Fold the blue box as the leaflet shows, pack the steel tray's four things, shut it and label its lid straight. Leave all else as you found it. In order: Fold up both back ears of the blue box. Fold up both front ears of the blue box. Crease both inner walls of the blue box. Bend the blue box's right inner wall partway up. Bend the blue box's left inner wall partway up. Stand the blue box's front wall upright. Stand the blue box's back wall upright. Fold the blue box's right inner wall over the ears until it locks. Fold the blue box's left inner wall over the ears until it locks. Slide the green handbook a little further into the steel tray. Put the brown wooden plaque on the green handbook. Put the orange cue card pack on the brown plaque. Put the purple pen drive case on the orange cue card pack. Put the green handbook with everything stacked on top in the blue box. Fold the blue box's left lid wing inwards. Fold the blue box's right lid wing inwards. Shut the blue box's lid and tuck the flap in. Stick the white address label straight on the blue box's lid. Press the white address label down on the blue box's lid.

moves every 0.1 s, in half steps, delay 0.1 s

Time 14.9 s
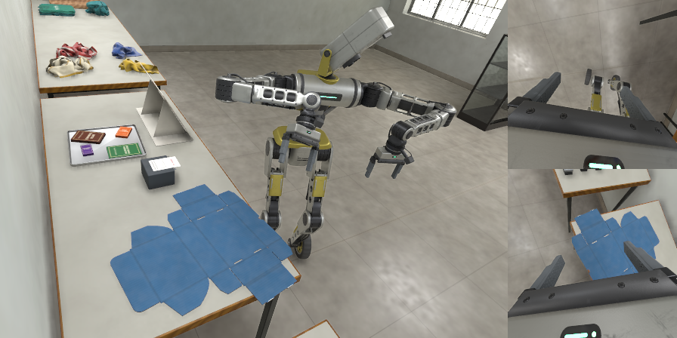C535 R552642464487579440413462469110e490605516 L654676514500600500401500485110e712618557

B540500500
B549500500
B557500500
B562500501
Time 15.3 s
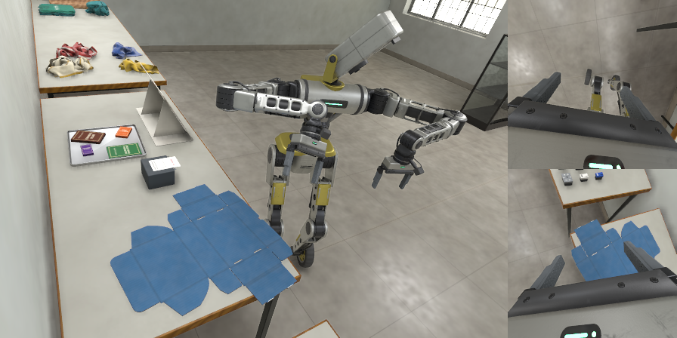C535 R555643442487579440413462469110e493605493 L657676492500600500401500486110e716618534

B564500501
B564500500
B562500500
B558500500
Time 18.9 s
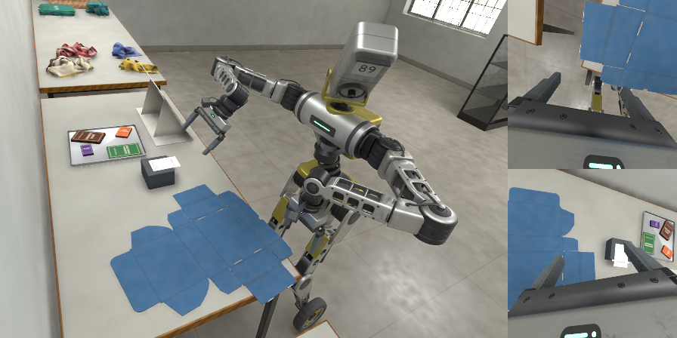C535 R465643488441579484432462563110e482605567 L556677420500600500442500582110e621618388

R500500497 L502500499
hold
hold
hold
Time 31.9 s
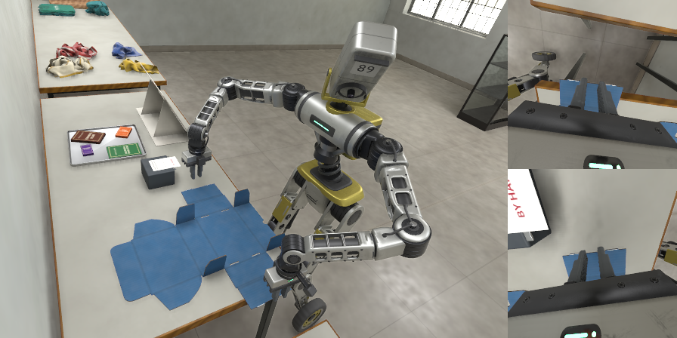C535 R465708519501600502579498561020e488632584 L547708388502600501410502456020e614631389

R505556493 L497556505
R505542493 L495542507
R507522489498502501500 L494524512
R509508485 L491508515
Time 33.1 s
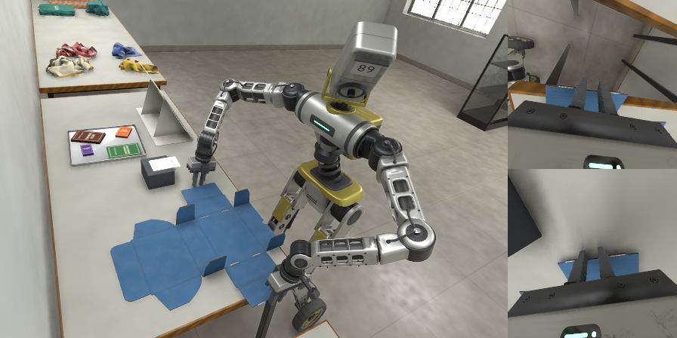C535 R467718517489599488587516546020e490635588 L545718391484599495419484443020e620636390

R516460472488502494500 L481460528509498508500e500484497
R519460470 L479462532
R521464465 L479466535
R521470465 L479472535
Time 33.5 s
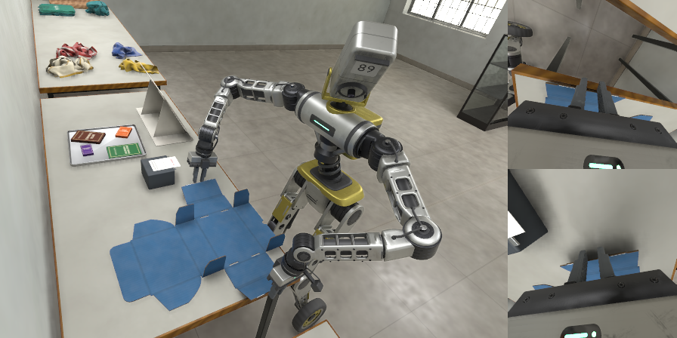C535 R468710515490598485590516541020e491633589 L544710393481598498423484438020e622632389

R517486474 L484486525
R510500484 L491500515
hold
hold
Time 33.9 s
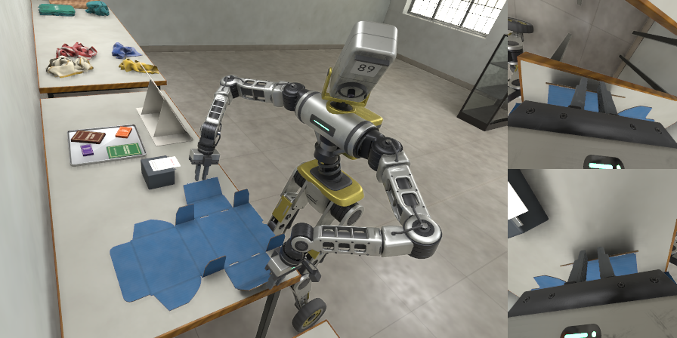C535 R470705511490598484590516541020e490632588 L541705396481598498423484438020e621631389

hold
R497520505502498499500 L502520493500502497500
R488534517506496498500 L510534480499504493500
R483540521509494498500 L513538474498506491500
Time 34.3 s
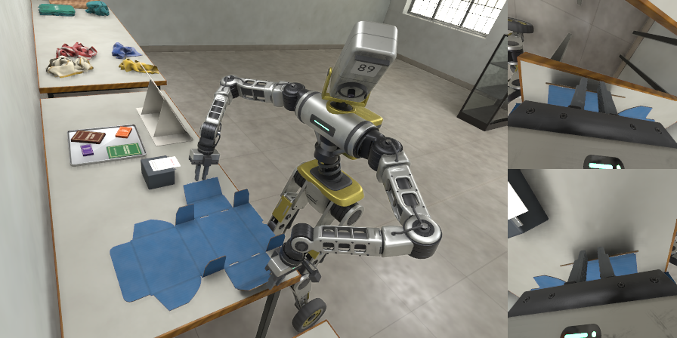C535 R470706512490598484590516542020e490632588 L542706395482598498423484439020e621632389

R483532521509490498500 L511528479497506492503
R488506514506476495500 L498482501498504494500
R497478505503460490500 L481440530499502496513
R500464500500452490500 L461448561501504492500
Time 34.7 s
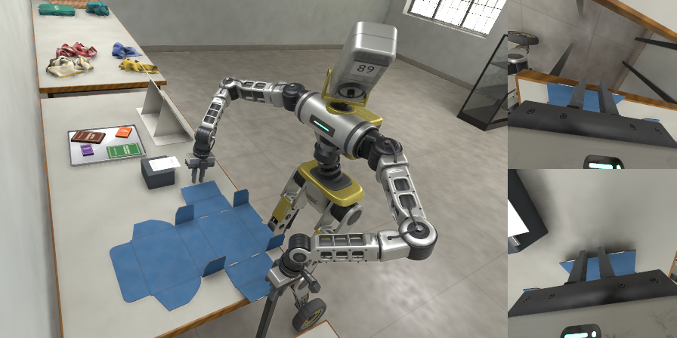C535 R467711516495599490583510555020e489633587 L543707393488599497419488442035e618631389

R500466500501450492503 L450484582503506488511
R502478496498450497500 L442502591503506488500e404506514
R502488493492450503503 L442504591503506488515
R504498492489450509500 L443510593505506493500
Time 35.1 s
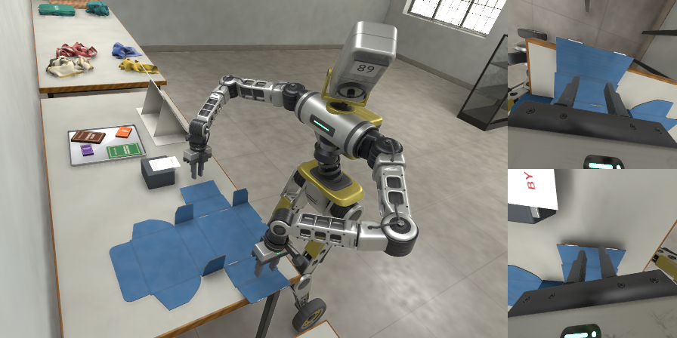C535 R467705516503599489561507579023e489631587 L533703408495600499417495445046e604632390

R504504492487452513503 L443516593510504500517
R504506492487452513500 L445520592515502506500
R505506491487452513504 L445524592516500510517
R505506491484454512500 L444526590516500510500
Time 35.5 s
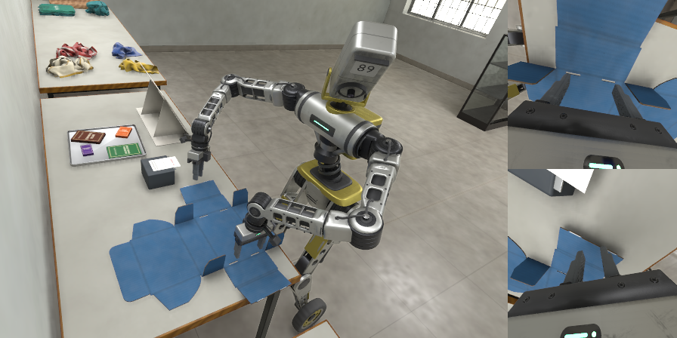C535 R468705514501598481527518595029e491631590 L521706428497600506415500447078e587637397

R504504492484454512503 L446528586515500509505
R504504492487452513500 L461542564511500507500
R505506491487452513504 L479558537507500505500
R505506491486452514500 L491552515
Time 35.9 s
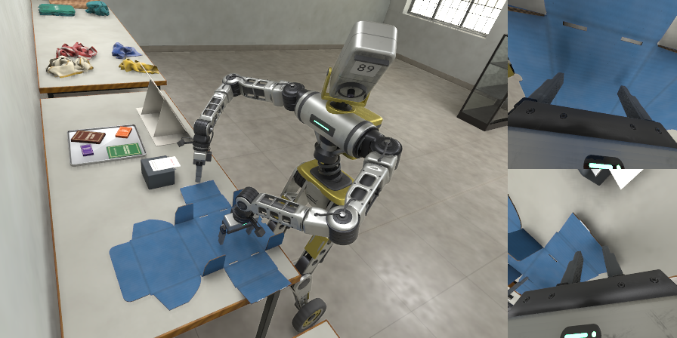C535 R469706512500596470490529595036e492631593 L510713446491598516415501447100e578644405

R504504492486456511500 L498536504
R501504494492472506500e500494503 L500534503
hold
hold
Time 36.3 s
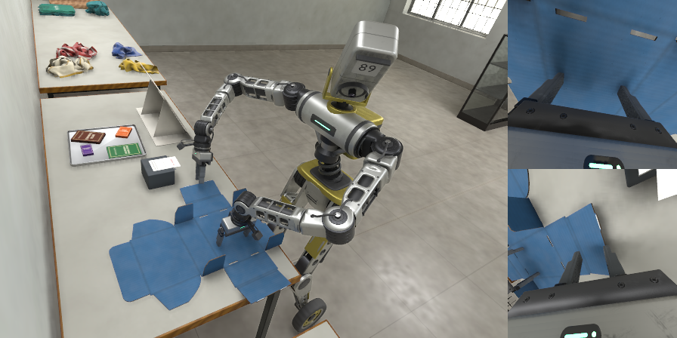C535 R470707511503592462459536584040e493631594 L509718448489598517415500447100e577647407

hold
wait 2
R496504498
R493506498
hold
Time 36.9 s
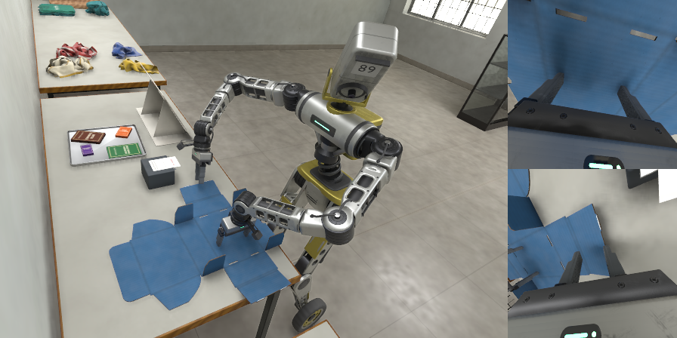C535 R470707511503593462460536584040e493631594 L509718448490598517415500447100e577647407

hold
hold
R492532503493500495500
R488558504487498493500
R497544492489498493500
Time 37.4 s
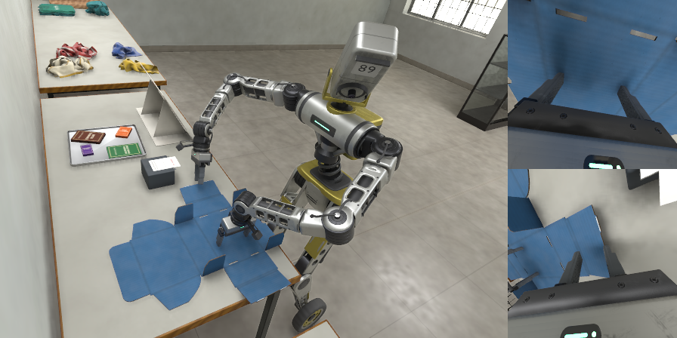C535 R469709511504592460460538584040e493632594 L509718448490598517415500447100e576647407

R508512478
R511482476497496500500
R510464480496494501500
R513458474493492501500
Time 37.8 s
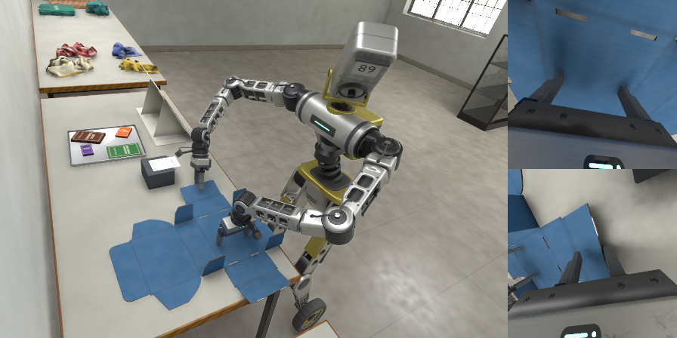C535 R470713509507590456460543581041e493634592 L509718448490598516415500447100e576647407

R515458473493490501496 L500534503
R513456474494490499500
R513458477494492499481
R508476484
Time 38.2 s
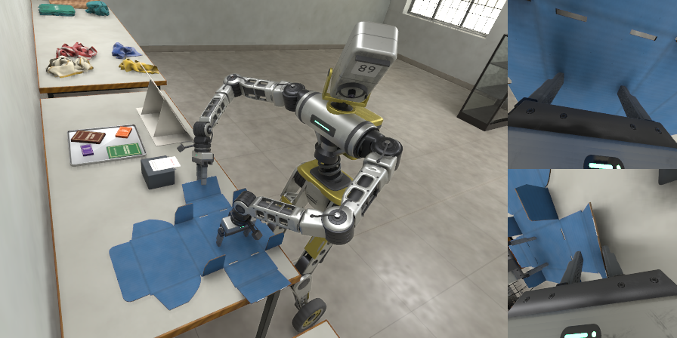C535 R473703504509588453454546576037e493632593 L509718448490598516415500447100e577647407

R502494493500498500482
R498502497500500500500
R504498489499500498500
R510488480507500502500
